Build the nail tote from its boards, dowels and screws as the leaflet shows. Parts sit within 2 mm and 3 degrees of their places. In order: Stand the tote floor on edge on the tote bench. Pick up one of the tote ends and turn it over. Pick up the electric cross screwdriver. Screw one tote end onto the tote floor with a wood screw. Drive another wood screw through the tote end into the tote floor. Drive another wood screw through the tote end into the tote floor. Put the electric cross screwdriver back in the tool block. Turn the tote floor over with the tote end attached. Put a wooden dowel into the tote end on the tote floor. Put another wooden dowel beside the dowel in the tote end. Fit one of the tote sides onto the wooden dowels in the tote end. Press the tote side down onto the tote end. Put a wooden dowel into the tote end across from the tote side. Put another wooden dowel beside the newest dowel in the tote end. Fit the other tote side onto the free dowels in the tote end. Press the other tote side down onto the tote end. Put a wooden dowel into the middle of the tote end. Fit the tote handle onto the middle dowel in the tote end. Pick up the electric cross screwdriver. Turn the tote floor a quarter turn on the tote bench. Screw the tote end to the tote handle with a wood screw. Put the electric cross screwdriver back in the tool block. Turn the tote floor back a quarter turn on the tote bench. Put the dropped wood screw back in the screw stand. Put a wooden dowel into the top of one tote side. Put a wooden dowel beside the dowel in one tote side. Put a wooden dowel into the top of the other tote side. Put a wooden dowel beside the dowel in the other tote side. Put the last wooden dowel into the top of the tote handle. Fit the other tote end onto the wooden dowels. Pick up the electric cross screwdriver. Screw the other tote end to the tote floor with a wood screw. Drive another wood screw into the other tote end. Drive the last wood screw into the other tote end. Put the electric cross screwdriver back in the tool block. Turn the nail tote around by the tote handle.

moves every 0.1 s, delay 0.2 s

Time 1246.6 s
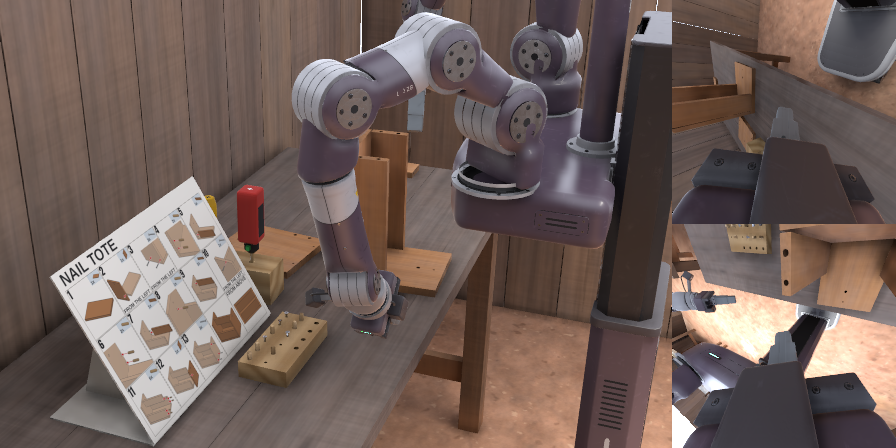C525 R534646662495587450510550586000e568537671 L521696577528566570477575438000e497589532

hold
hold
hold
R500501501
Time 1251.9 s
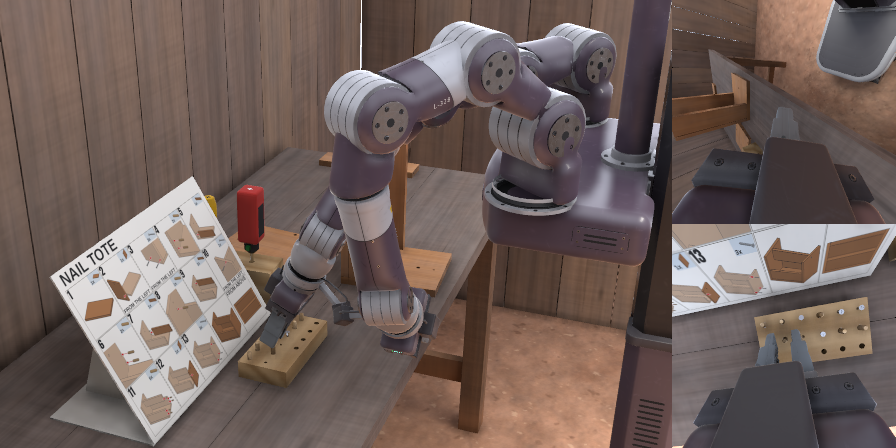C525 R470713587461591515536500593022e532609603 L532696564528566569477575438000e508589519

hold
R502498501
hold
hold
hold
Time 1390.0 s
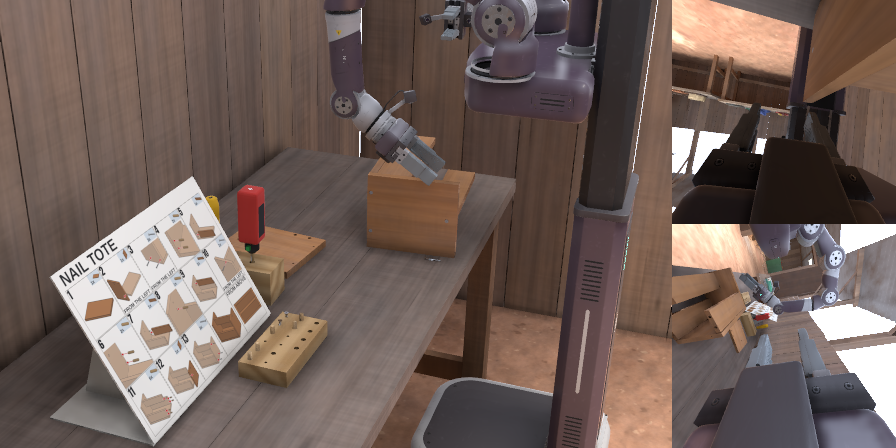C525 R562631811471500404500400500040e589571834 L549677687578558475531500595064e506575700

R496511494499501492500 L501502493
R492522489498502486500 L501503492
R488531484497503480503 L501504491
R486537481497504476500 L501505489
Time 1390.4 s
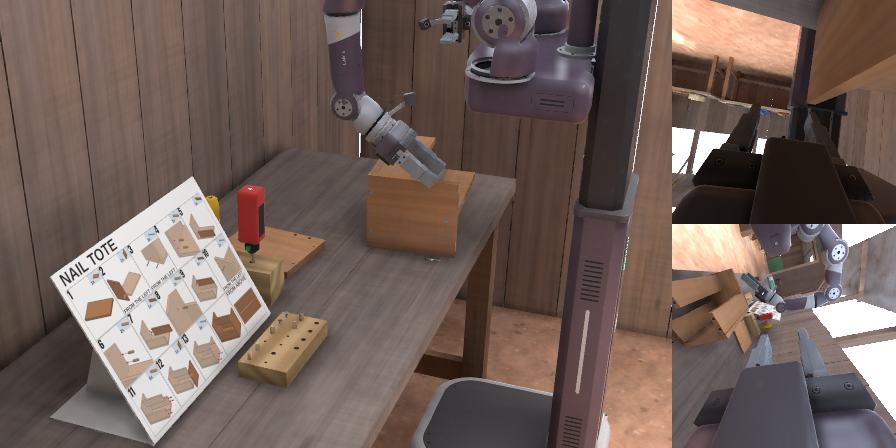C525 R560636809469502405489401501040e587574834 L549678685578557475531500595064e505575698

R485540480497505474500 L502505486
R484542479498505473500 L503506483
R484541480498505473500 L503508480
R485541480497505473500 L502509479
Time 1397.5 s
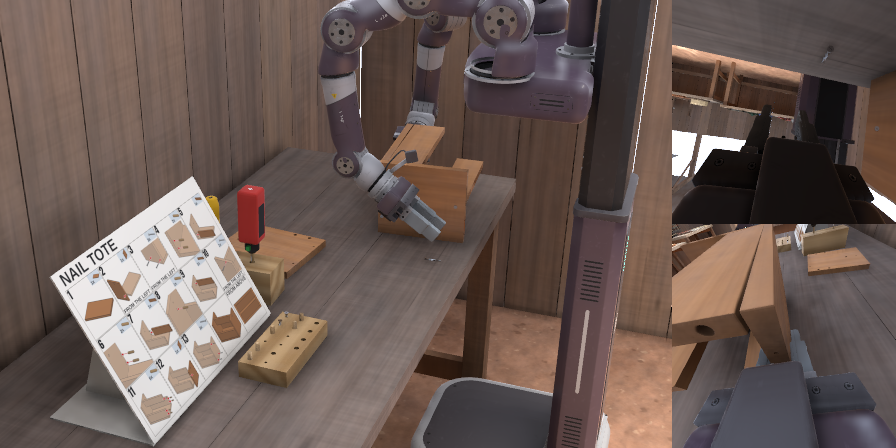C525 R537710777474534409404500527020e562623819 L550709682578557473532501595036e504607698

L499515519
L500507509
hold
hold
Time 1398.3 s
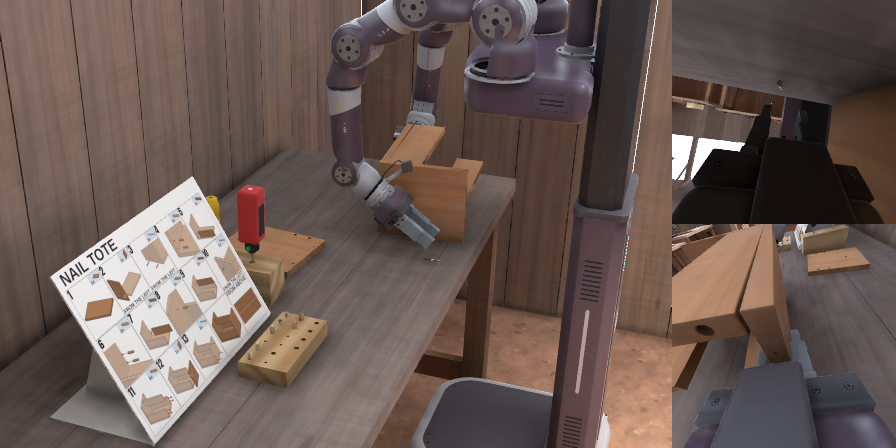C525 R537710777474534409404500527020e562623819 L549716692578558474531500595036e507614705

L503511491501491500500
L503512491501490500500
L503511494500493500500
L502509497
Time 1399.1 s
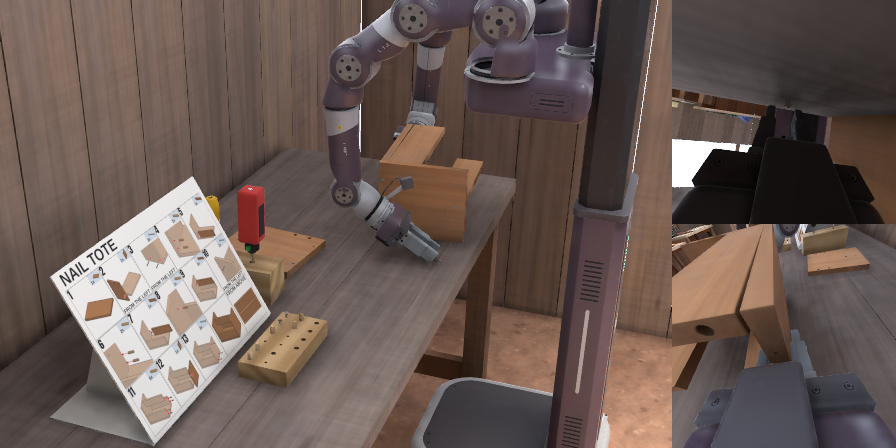C525 R537710777474534409404500527020e562623819 L550724688581557486517500599025e506622695

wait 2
L500500500
hold
L501501499
L501501499
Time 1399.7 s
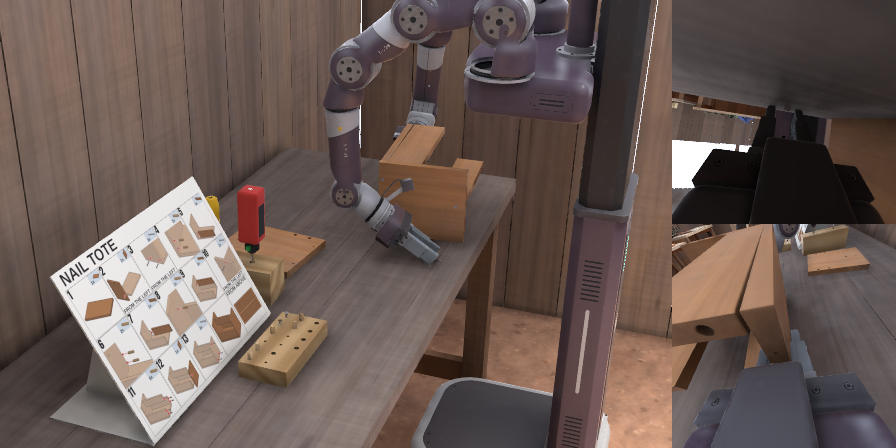C525 R537710777474534409404500527020e562623819 L550725688581558486517500599025e506622695

L501501499
R501499499500500500500 L501499499
hold
hold
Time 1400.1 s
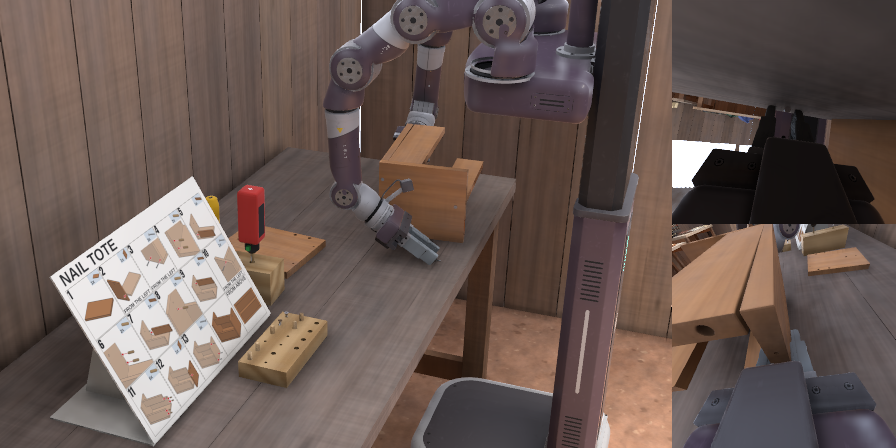C525 R537710777474534409404500527020e562623819 L550725688581558486517500599025e506622695

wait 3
L501500500500500500475
hold
hold
L500500499
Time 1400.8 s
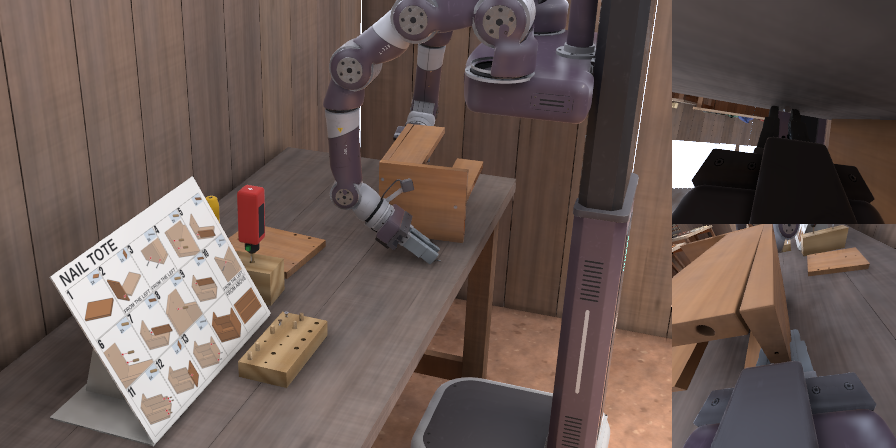C525 R537710777474534409404501528020e562623819 L550725688581558486517500599003e506622696

hold
hold
L501497499
L501494499
L501489499
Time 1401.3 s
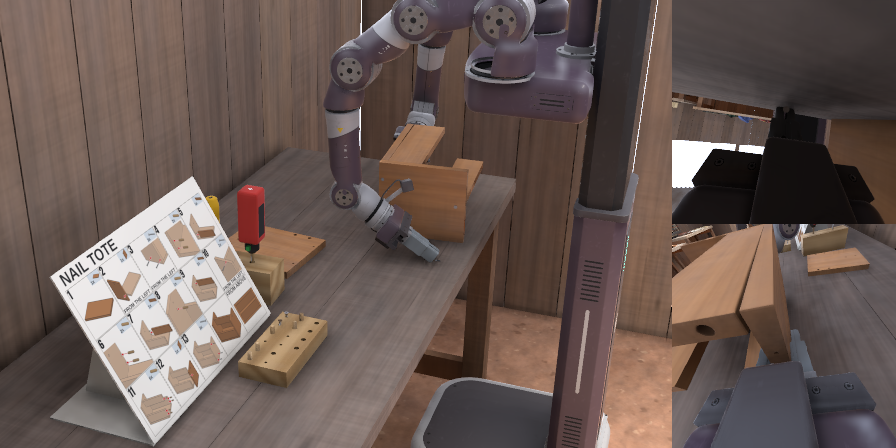C525 R537710777474533409404501528020e562623819 L550724688581558486517500599002e506622695

L500484499
L501482499
L501482499
L501486499
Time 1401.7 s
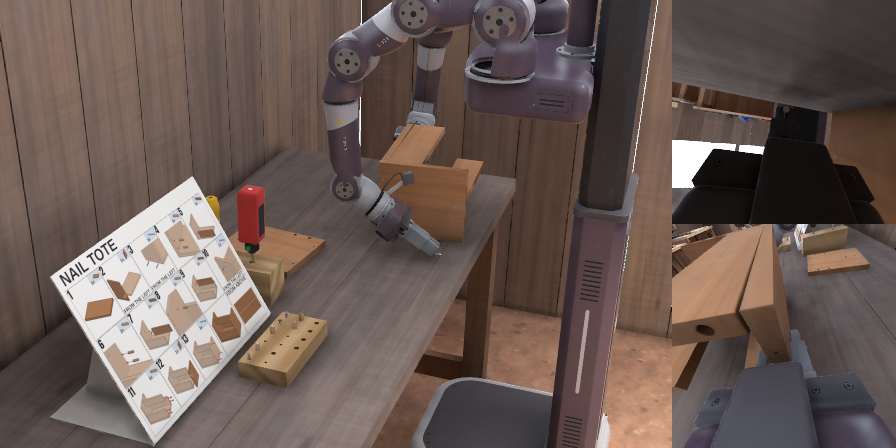C525 R537710777474533409404501528020e562623819 L550719688580558486517500599002e505616696

L500491499
hold
L501498500
hold
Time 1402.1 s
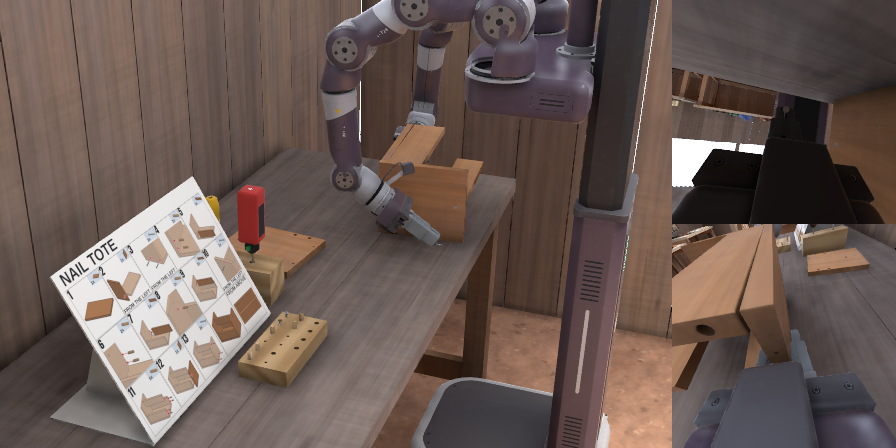C525 R537710777474533409404501528020e562623819 L550715688581558486517500599002e504612696

hold
L500499497502502501500
L500499494505505502500
L500498491509510505500
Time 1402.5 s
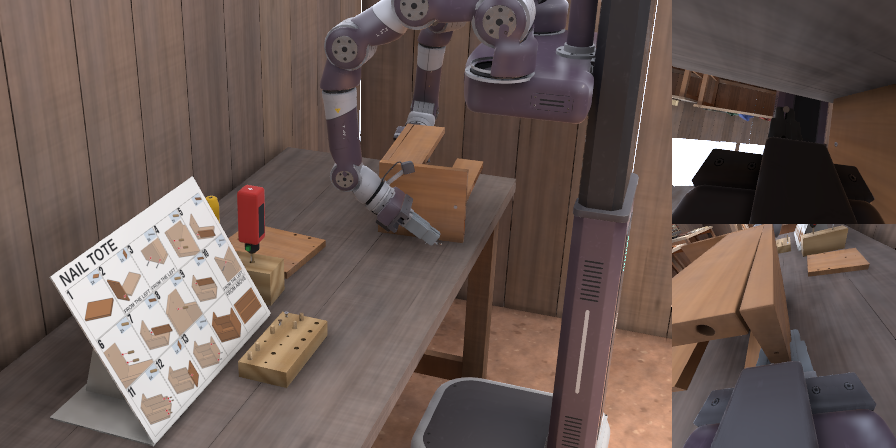C525 R537710777474533409404501528020e562623819 L550715688580558486518499598002e504612696

L499497489512514508500
L497497488515516509500
L497498488517517510500
L495500490518518511500
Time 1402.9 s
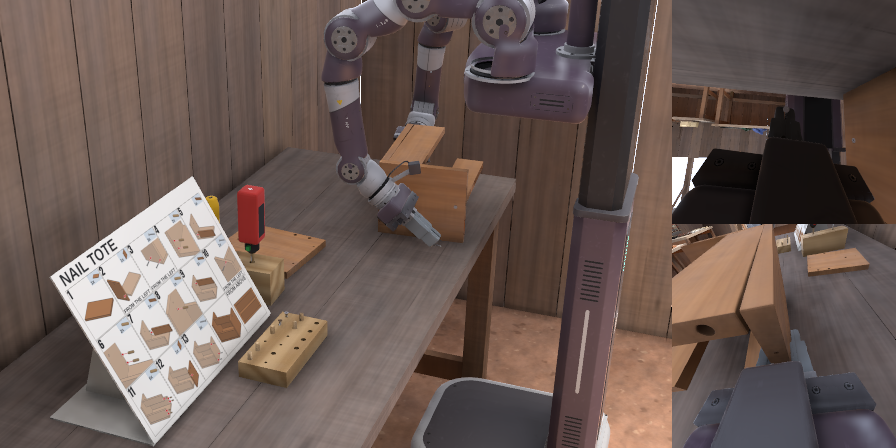C525 R537710777474533409404501528020e562623819 L549714684571568483536486592002e503605695

L494502492518517511500
L492503493518517512500
L489503493517516513500
L485504491516516515500
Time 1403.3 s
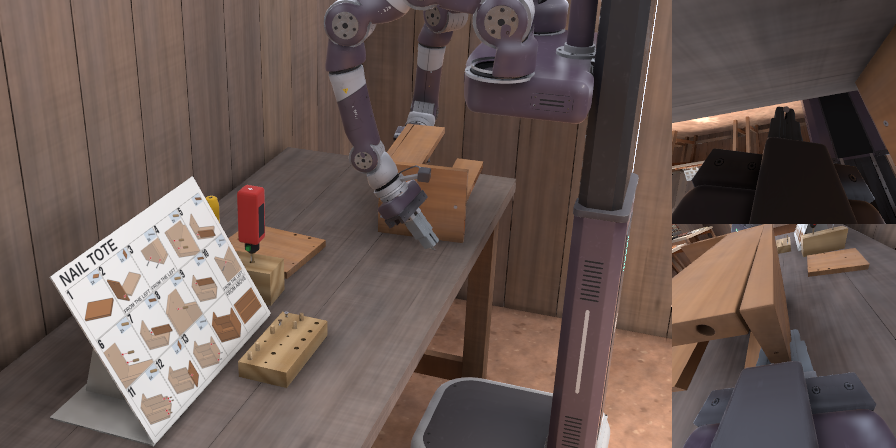C525 R537710777474533409404501528020e562623819 L547715681555583488560471574002e503598690

L482505488515515517500
L479504487512513517500
L478502487509511517500
L479501487508511517500
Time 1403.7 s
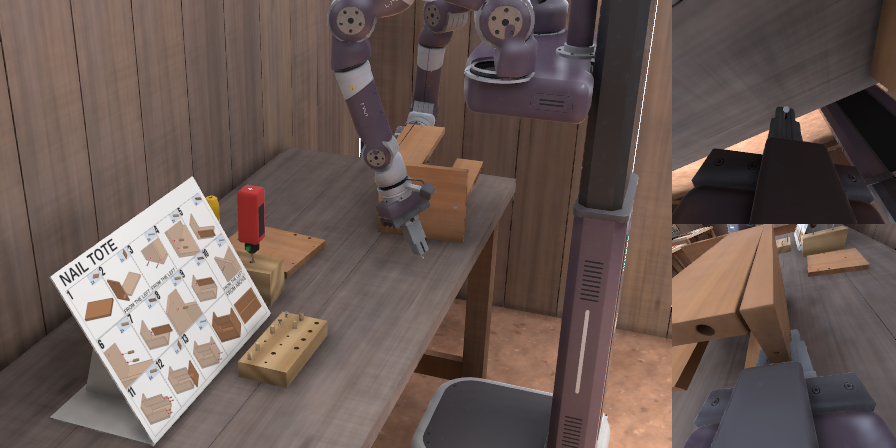C525 R537710777474533409404501528020e563623819 L539717677532595498581474553002e508594678

L480499489511510516500
L483496493515509514500
L488493500520508511500
L494490505523508508500
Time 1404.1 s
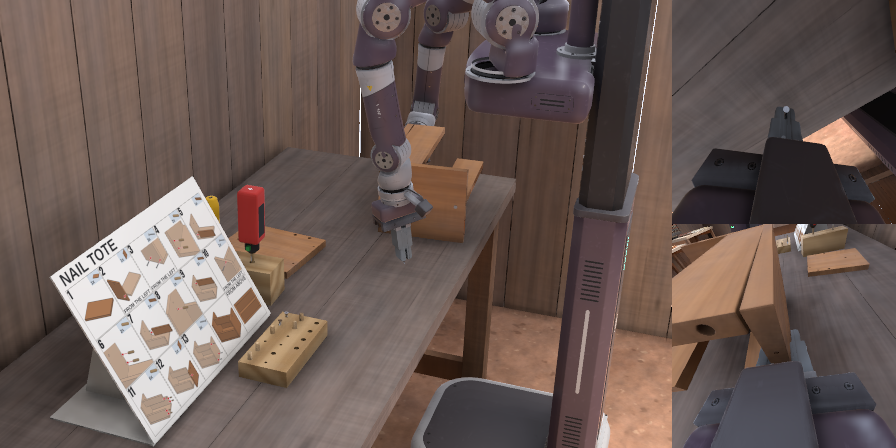C525 R537710777474533409404501528020e562623819 L531717673510599511592486537002e517590665

L496486506524510506500
L497484501522513506500
L498485494518516507500
L500487487514520507500
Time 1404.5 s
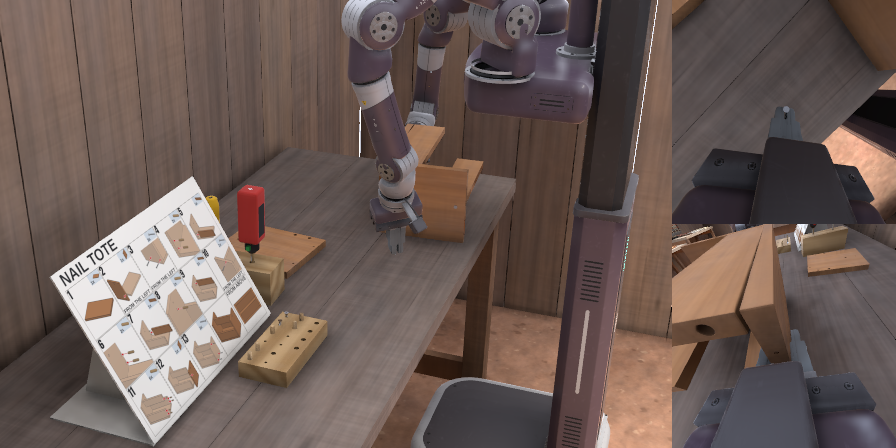C525 R537710777474533409404501528020e563623819 L527711675504591541597488519002e512591644

L501490481510523506500
L502494475506524505500
L503497472501524504500
L503498474499521503500
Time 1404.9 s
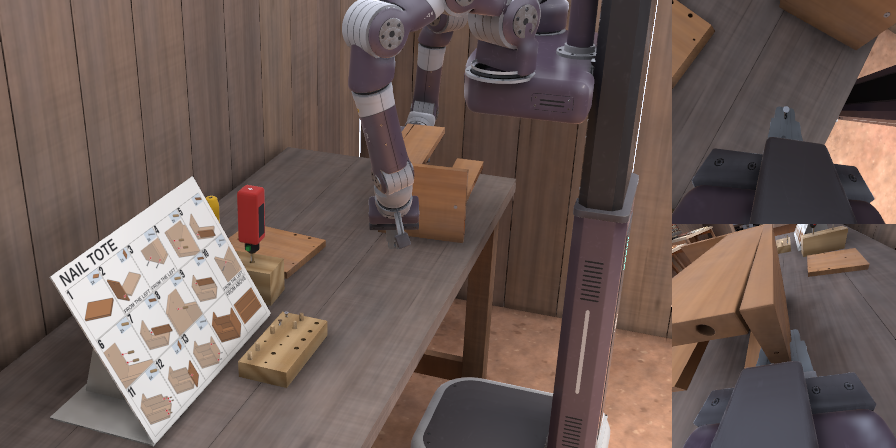C525 R537710777474533409404501528020e563623819 L527707668510584554599497487002e513590630

L502499481498515502500
L501500488498509502500
L501500495499504501500
hold
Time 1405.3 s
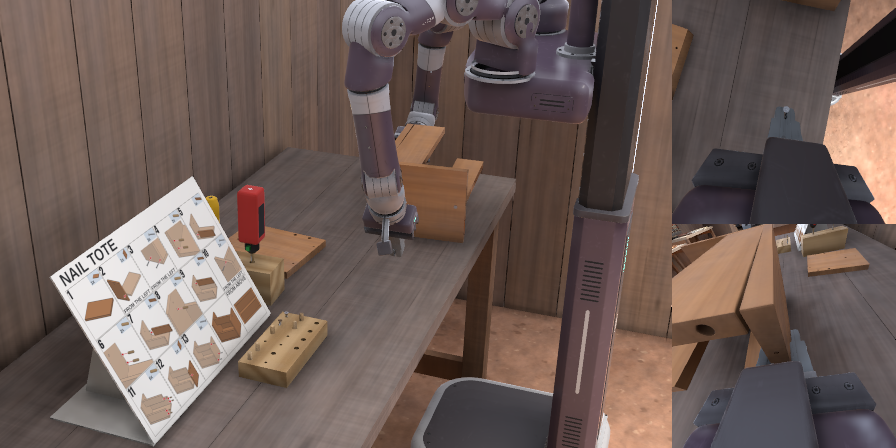C525 R537710777474533409404501528020e563623819 L528707659518585549594500465002e513588627

L500500500
hold
R500497498502500500506
R500491496506500499500
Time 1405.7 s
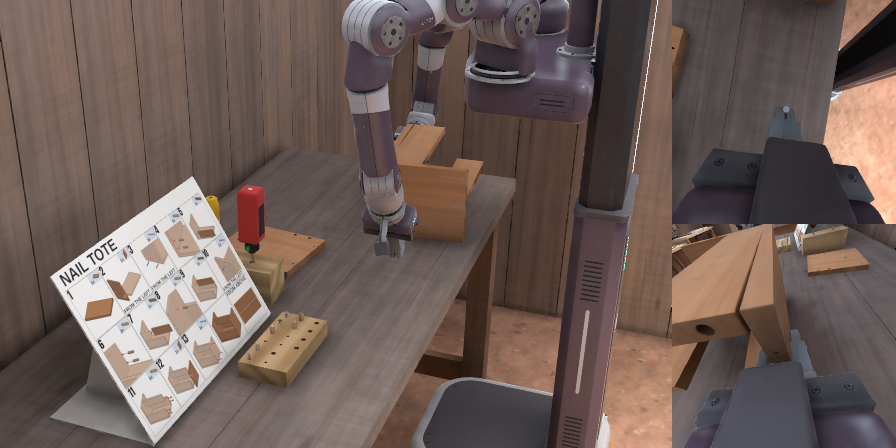C525 R537710777474533409404501528020e563623819 L528707659519585549593500464002e513588627

R499483493510501497500
R499475489514501496506
R498469485516501496500
R496465483517501496500
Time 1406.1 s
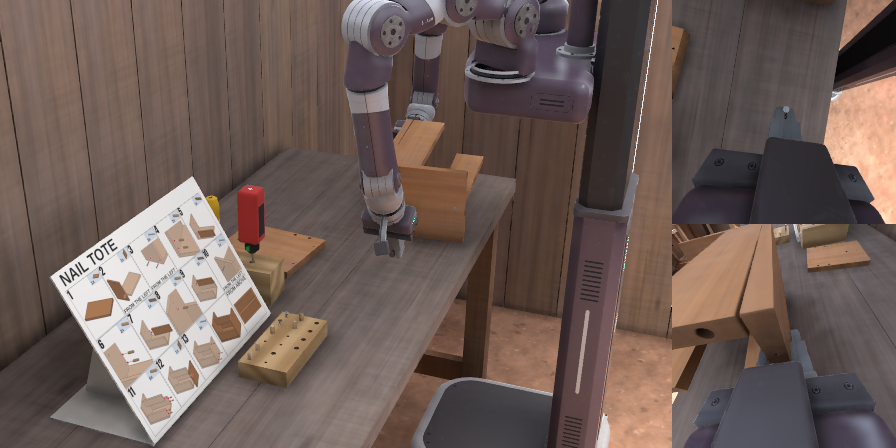C525 R537704774475546415404501528021e558609818 L528707659519585549593500464002e513588627

R495465481517500496500
R494467479517500496500
R493470477517500496500
R492472474517500496500
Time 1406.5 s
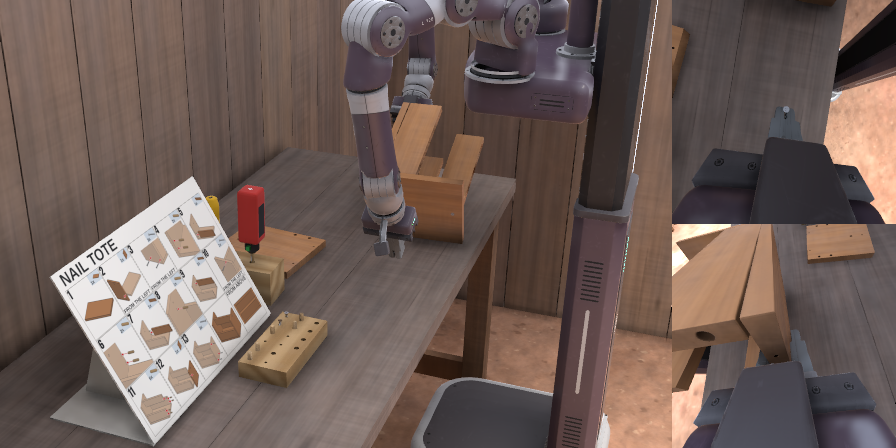C525 R535691766479568430404501529021e550582806 L528707659519585549593500464002e513588627

R492473472516500496500
R491475469515499496500
R490477467513499497500
R490479464510499498500
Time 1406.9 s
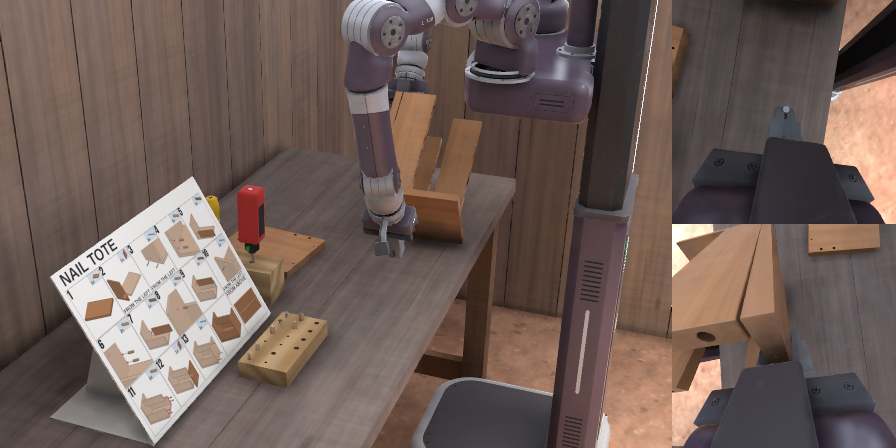C525 R532680755485585449404501530021e546562783 L528707659519585549593500464002e513588627

R489482462506499500500
R489484460502499501500
R488487459500499501500
R487491457
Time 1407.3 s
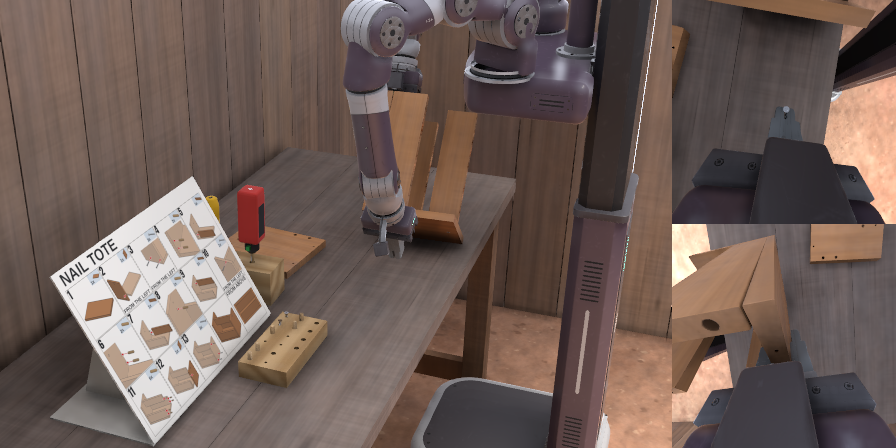C525 R527673740488591460404501530021e547552764 L527707659519585549593500464002e513588627

R488492456
R488495456
R488498458
R488500462
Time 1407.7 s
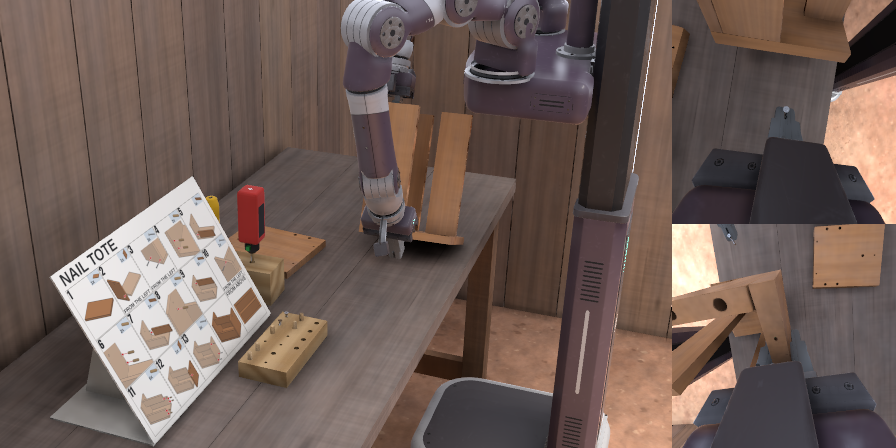C525 R522670722489591461405501530021e548550750 L528707659519585549593500464002e513588627

R490504466
R492503473
R494503478
R494503480
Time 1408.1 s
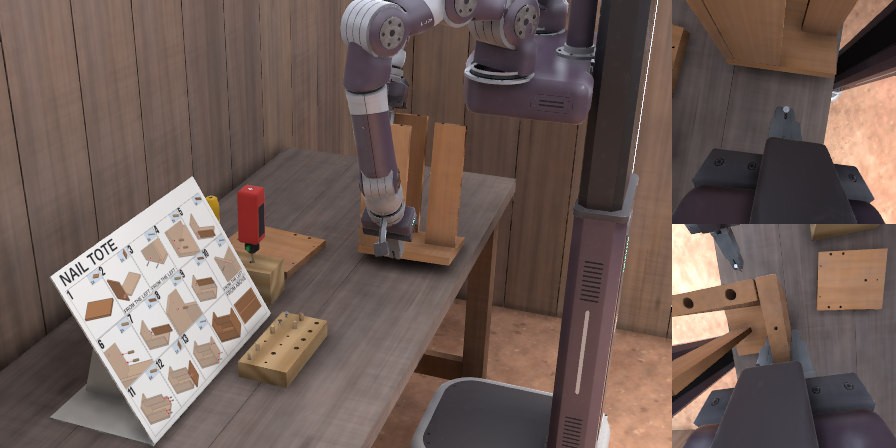C525 R517671707488591461405501530021e547553740 L528707659519585549593500464002e513588627

R494502482
R495501486
R496499491
R498498497
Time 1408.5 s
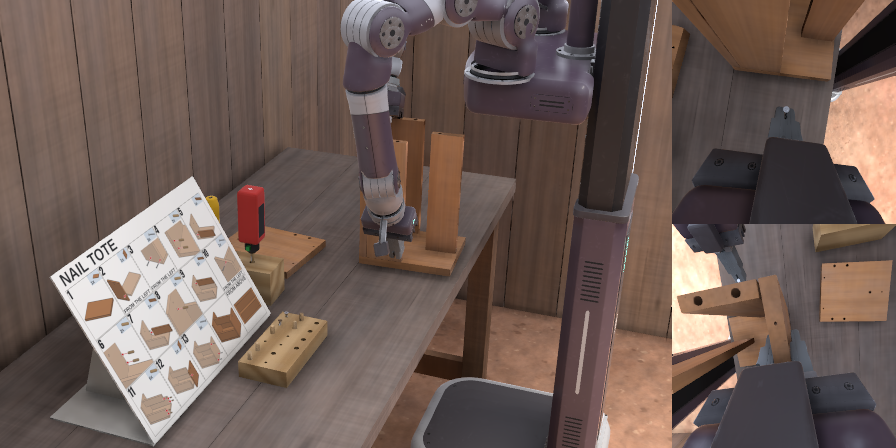C525 R516673699489591460404501530021e546556734 L528707659519585549593500464002e513588627

hold
hold
R499500500499501501520
hold
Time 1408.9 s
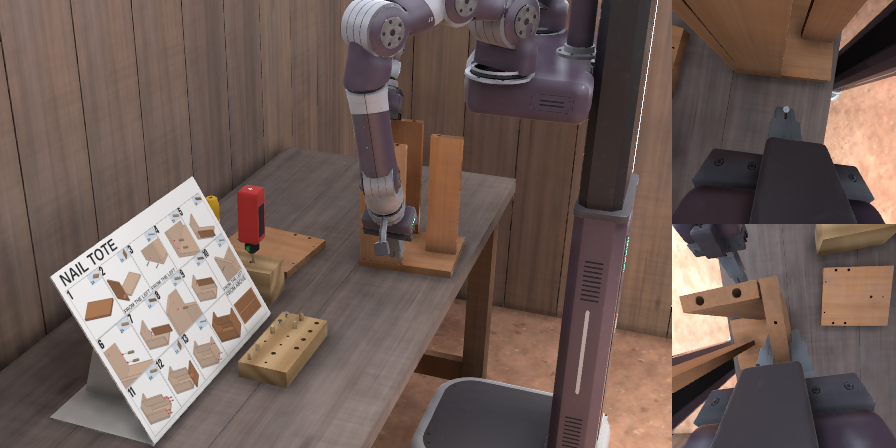C525 R515673698489591460404501528021e546556734 L528707659519585549593500464002e513588627

hold
R500499501500500501500
hold
R502494503
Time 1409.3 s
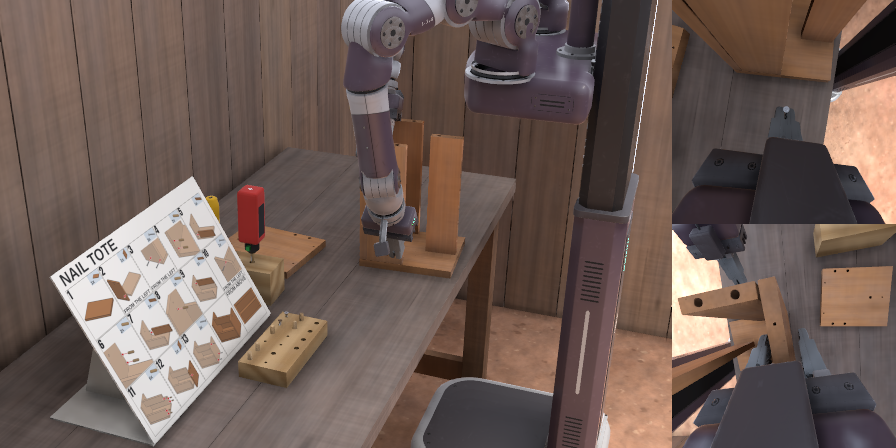C525 R515673698488591459404500529041e546557734 L528707659519585549593500464002e513588627

R503488505500500500505
R505475510
R507464516
R506457516
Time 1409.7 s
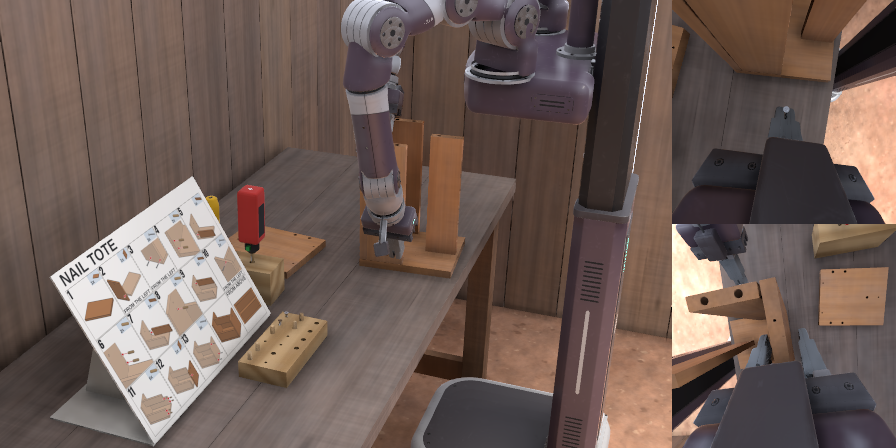C525 R515668700488591459404500529046e547552736 L528707659519585549593500464002e513588627

R506457513
R505467508
R503480503
R502491501
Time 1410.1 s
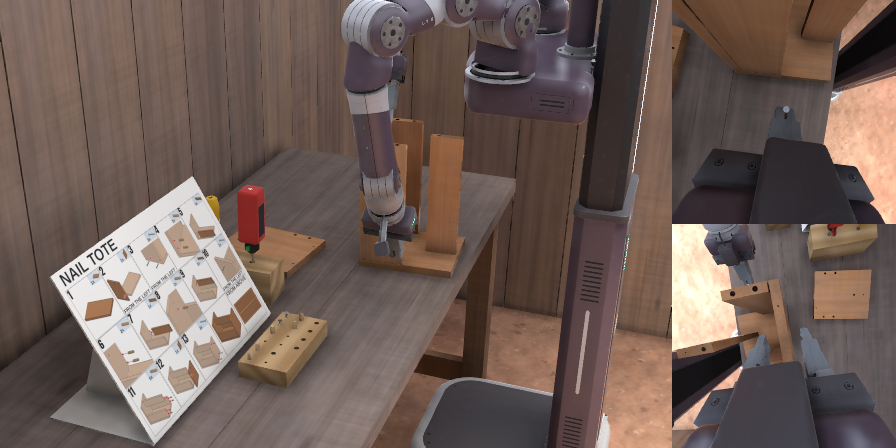C525 R517652705487590459404500529046e555538742 L528707659519585549593500464002e513588627

R501496500
hold
hold
hold
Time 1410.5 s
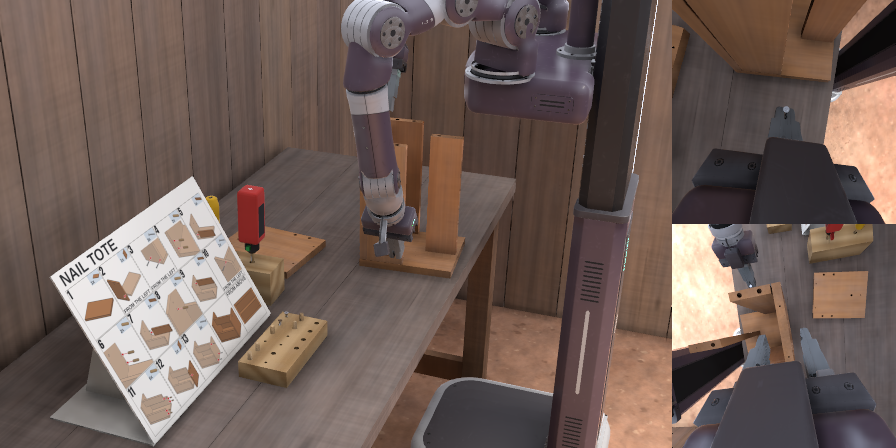C525 R517649705488591459404500529046e556537743 L528707659519585549593500464002e513588627

hold
hold
R502500501
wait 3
B500502500
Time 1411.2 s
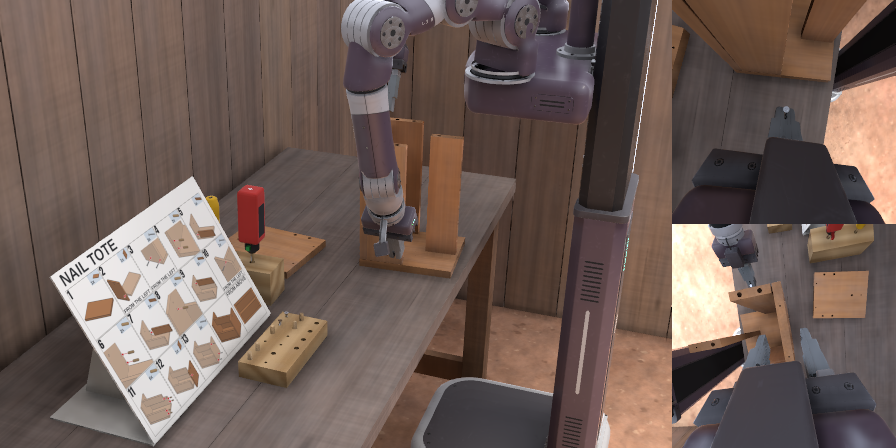C525 R517650705488591459404500529046e556537743 L528707659519585549593500464002e513588627

B500507500
B500516500
B500525499
B500534499
B501542499
